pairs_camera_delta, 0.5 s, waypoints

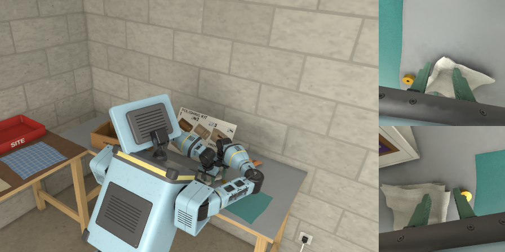R 181 289 1803, -8 89 44, 84 30 -45, 43. L 114 316 1749, 9 75 66, -85 -29 44, 40. Base. Camera 1137, 6 -88 -48

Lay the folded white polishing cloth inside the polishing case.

R: position x=-1 y=+14 z=+7 rotation rx=+0.0 ry=+0.1 rz=+0.0 grip=-3 | L: position x=-1 y=+12 z=+7 rotation rx=+0.0 ry=+0.1 rz=+0.0
